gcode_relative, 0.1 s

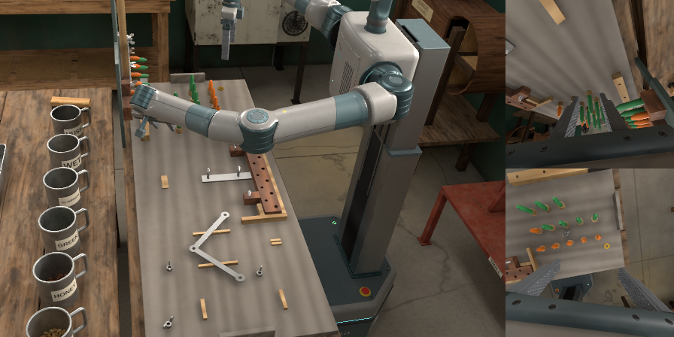R 451 -329 245, 0 0 -100, -34 -94 0, 128. L 713 -15 136, -25 -58 -78, 92 -39 -1, 44. Base. Camera 823 1460 1204, -21 -74 -64, -97 21 8

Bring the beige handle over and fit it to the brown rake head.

T2 G91 G1 X17.0 Y-9.6 Z-12.2 A-2.9 B0.7 C5.1 S44.4
